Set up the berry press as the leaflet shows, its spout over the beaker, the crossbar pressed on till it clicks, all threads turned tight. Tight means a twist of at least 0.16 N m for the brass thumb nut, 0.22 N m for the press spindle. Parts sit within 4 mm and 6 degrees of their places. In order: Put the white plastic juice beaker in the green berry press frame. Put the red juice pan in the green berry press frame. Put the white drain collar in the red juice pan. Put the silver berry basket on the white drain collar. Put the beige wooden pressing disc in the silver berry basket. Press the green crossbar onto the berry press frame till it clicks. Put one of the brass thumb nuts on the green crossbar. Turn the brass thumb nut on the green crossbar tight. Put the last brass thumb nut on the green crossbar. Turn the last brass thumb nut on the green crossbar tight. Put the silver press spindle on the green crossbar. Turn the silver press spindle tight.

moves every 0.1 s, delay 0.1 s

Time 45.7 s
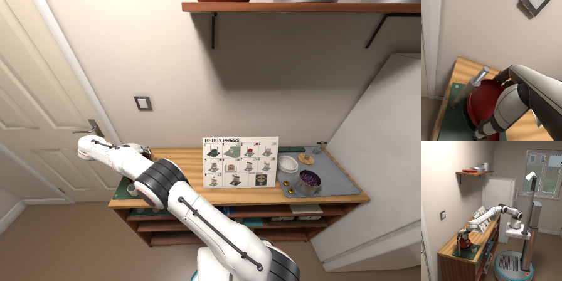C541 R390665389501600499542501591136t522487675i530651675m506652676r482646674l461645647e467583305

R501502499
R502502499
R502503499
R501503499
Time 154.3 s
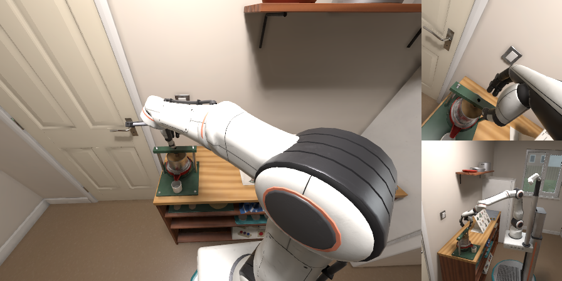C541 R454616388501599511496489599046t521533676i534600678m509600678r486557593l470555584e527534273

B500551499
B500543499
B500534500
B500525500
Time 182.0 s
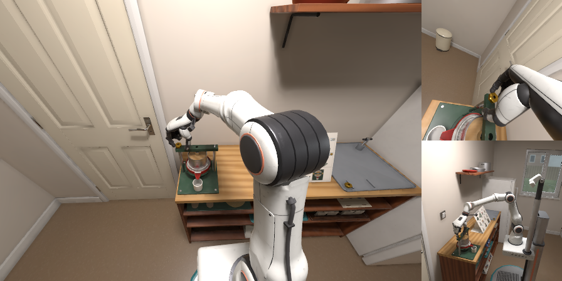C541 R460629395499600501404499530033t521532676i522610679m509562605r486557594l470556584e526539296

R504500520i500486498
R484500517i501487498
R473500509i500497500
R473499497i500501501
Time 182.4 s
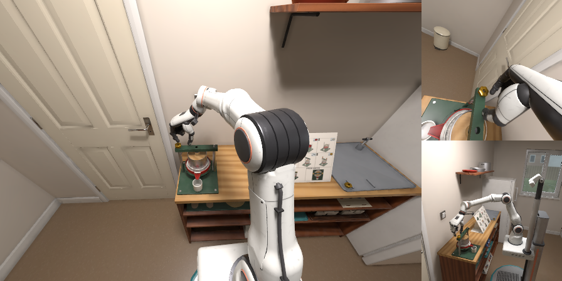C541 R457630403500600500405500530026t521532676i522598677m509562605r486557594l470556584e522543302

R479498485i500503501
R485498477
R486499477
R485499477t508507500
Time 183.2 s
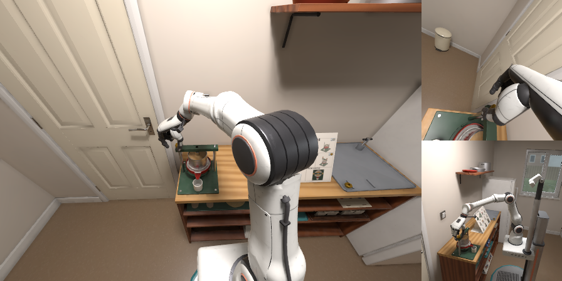C541 R452630389500600501405500530024t524535677i522601678m509562605r486557594l470556584e525538291

R523499513t498497500
R517499521
R518500523t499499500
R518500522t499499500i499491499
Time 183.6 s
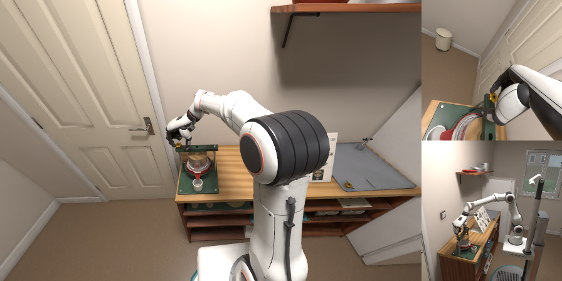C541 R460629395499600501405499530031t522533677i522610679m509562605r486557594l470556584e526539296

R504500520i500486498
R485500517i501487498
R473500508i500497500
R472499497i500501501
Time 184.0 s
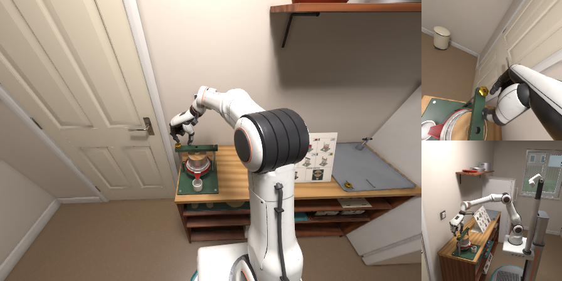C541 R458630403500600500405500530026t521533677i522598677m509562605r486557594l470556584e522543302

R478498486i500503501
R485499478
R486499476t504502500
R485499477t508507500
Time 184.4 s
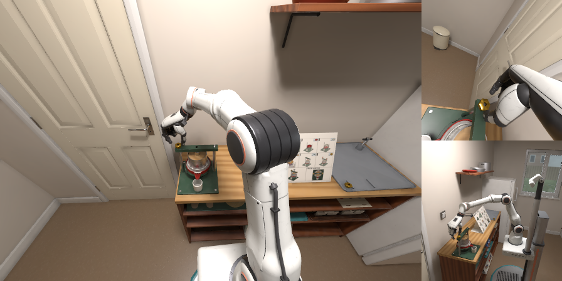C541 R450630397501600501405500530036t514524677i522600678m509562605r486557594l470556584e521541298

R498499478t510514499
R516499480t505516498
R528499490t501505499
R530499500t498499500
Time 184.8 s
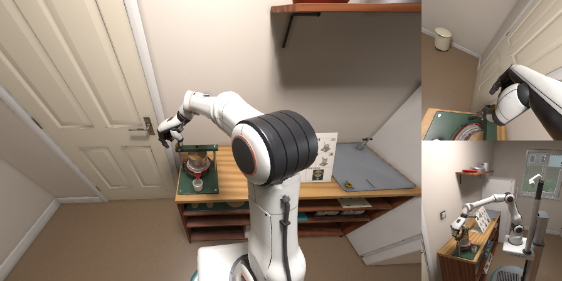C541 R452630389500600501405500530024t524536676i522601678m509562605r486557594l470556584e524538291

R524500513t497497501
R517499521t498497501
R517500524
R518500522i499491498
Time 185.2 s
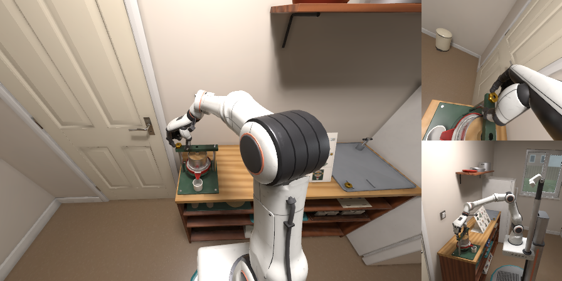C541 R460630395499600501405499530032t522533677i522610679m509562605r486557594l470556584e526539296

R504500520i500486498
R485499517i501487498
R473500508i500497500
R472500498i500501501
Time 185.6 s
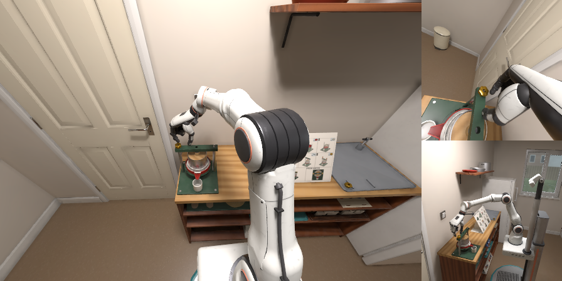C541 R458630403500600500405500530026t521532677i522598677m509562605r486557594l470556584e522543302

R479498485i500503501
R485498477
R486498476
R485499478t507507499
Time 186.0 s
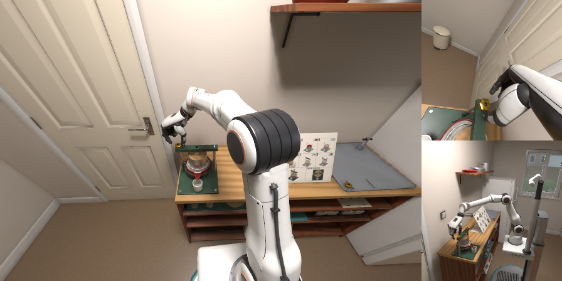C541 R449630396500600501405500530039t515521677i522601678m509562605r486557594l470556584e521541298

R498499479t508514499
R516499481t504515498
R528499489t501505499
R529499500t499499500
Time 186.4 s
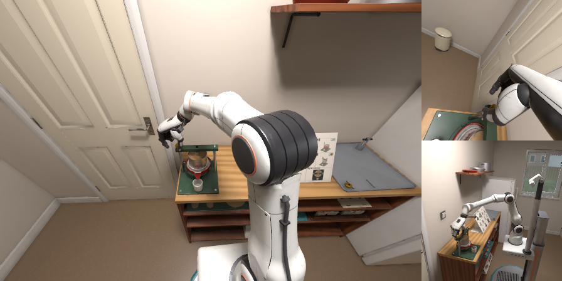C541 R452630389500600501405500530025t523535676i522601678m509562605r486557594l470556584e524538291

R524499513t498497501
R517499521
R517500523i499497499
R518500521i499491499
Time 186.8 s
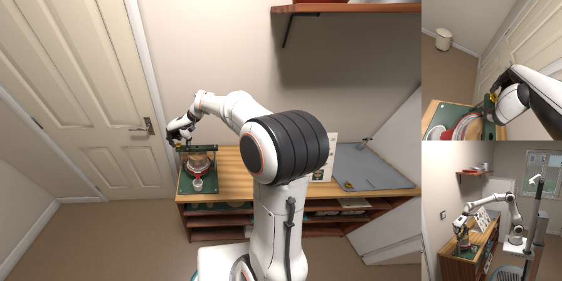C541 R460630395499600501405499530032t522533677i522610679m509562605r486557594l470556584e526540296

R503500517i500486498
R485500511i501486498
R479500495i500496500
R484499481i500501501
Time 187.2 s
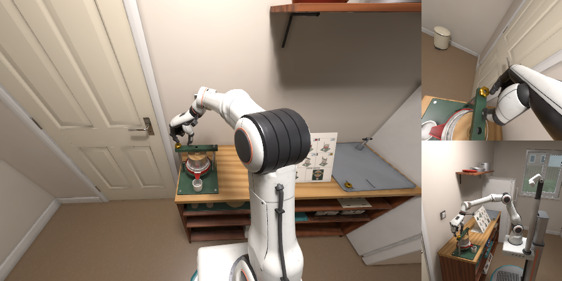C541 R458630401500600500405500530025t521533677i522597677m509562605r486557594l470556584e523542300

R492497483i500503501
hold
hold
hold
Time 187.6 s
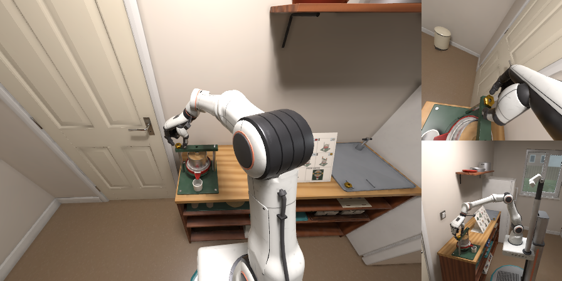C541 R455630396500600501405500530027t521533677i522600678m509562605r486557594l470556584e523540297

R501500500
R501501500t500504500i499496500
Rt500510500i500491500
Rt500502499i500497499
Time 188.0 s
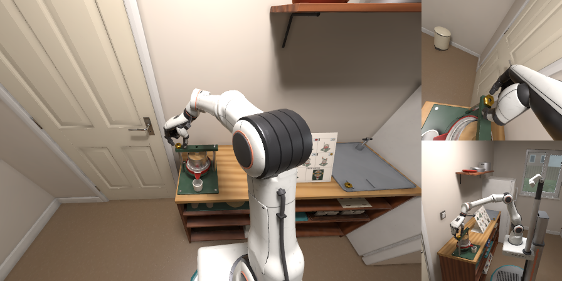C541 R455631396500600500405500530021t521537677i522596679m509562605r486557594l470556584e523540297

Rt501509498i501491498m500500498r500500498l500500499
Rt501519495i502483495m500499495r500500496l500500496
Rt503529492i504473492r500500496l501500496
Rt503529491i504473491m500500495r500500496l501501496
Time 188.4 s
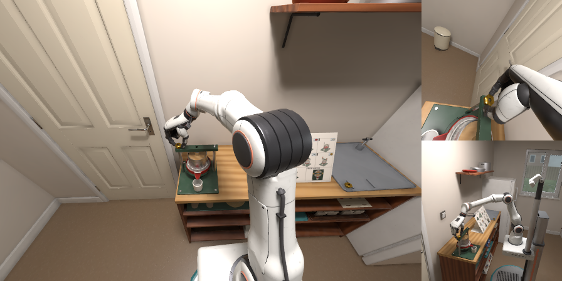C541 R455631396500600501405500530014t522541676i522591677m509562602r486557591l470556582e523540297

Rm500500495r500500496l501501496
Rr500500496
Rm500500496r499501496l500501497
Rm500500496r499501496l500501497
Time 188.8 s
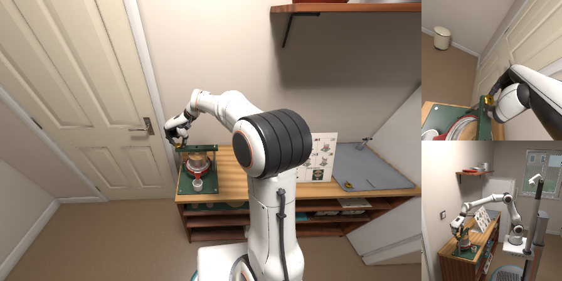C541 R455631396500600501405500530013t522542676i522591677m509562596r486557586l470557577e523540297

R500499499500502500500
R500499499500513500500m500500496r500501496l500501497
R500498499500525500500
R500498499501529500500m500501497r500502498l500501498
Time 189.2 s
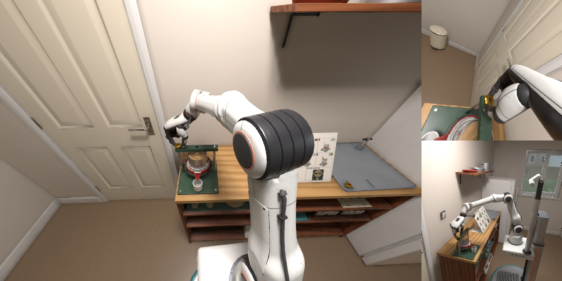C541 R455631396500600500410500543013t520542676i523590677m509562592r486558582l469558574e524539293

R501499499501526500500
R501499499501523500500t508529491m500502498r499502499l500501499
R501498499501522500500
R500498499501522500500
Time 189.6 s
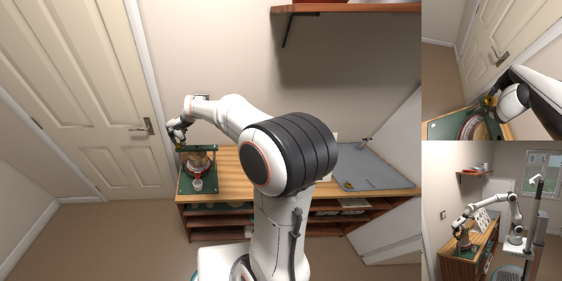C541 R455631396499600499432500574013t516542676i523590677m509564589r486560580l469559572e524536286

R500499499501522499500t511528491r500501499
R500498499501522499500
R501498499501521499500t514528491
R501498500501522499500
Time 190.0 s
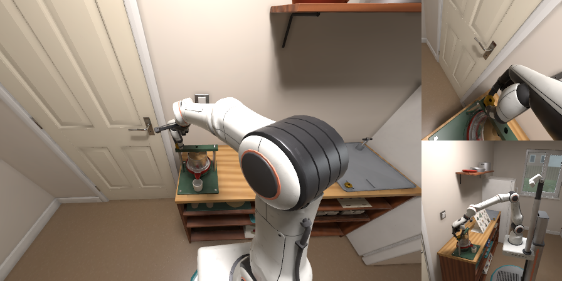C541 R455631396499600500463500593013t515542676i523590677m509564589r486561579l469560572e524536283

R501498500501523499500
R500498499501518499500t515529491i502475491
R498498499501512499500
R498498499500509500500
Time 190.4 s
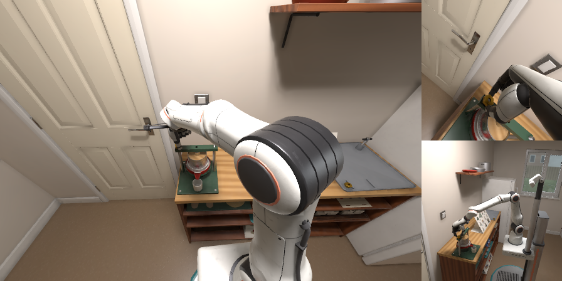C541 R456631396500600501488499599012t515543676i522589677m509564588r486561579l469560572e521536283

R498498499500509500500t516528491i504477492
R497498499500509500500
R500499499500497500500t518529491
hold
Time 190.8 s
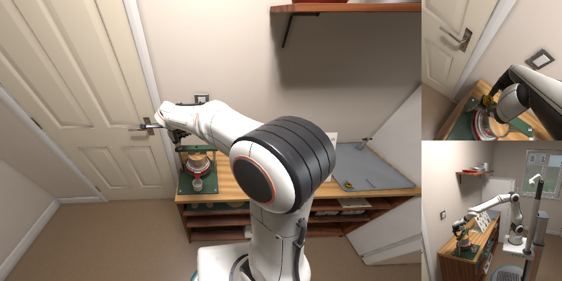C541 R456631396500600500493500600012t514543675i523589677m509564588r486561579l469560572e521536283

R500499499
hold
Rt517528490i503477492
Rt510516496i501487496
R498498499t501501500i500499500
Rt500499500i501501500
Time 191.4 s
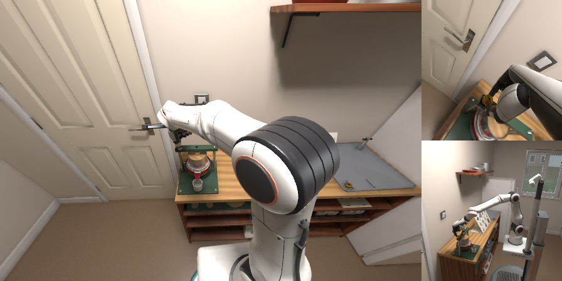C541 R456631396500600500491500600013t516542676i522590677m509564588r486561579l469560572e521536283

Rt501498500i501501500
Ri500501500
Rt502498500i500502500
Rt503494500i500507500m500499506r500499502l500499502
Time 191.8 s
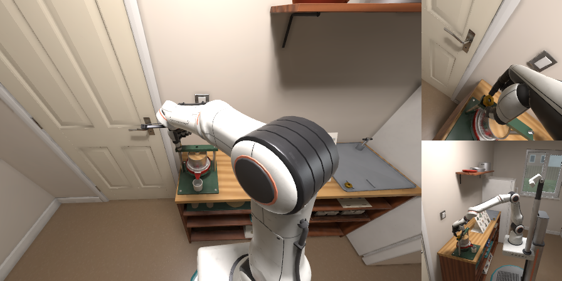C541 R456631396500600500491500600017t516539676i522592677m509564588r486561579l469560572e521536283

Rt504493500i499508500m500499508r500497509l501497507
Rt504495501i499505501m500499508r500499507l501498505
Rt503499501m499500509r500499504l501498508
R502498499m499500508r500500503l501499506
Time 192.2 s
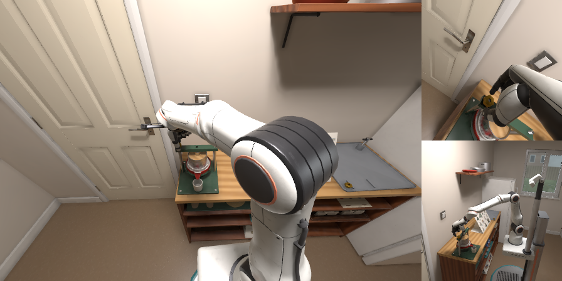C541 R456631396500600500491500600027t520533677i522599678m509562598r486559587l469557579e521536283

Rt501501500m500500503r500501504
Rm500500503r500500503
Rr500500503l501499502
hold
Rm500500502r500499502
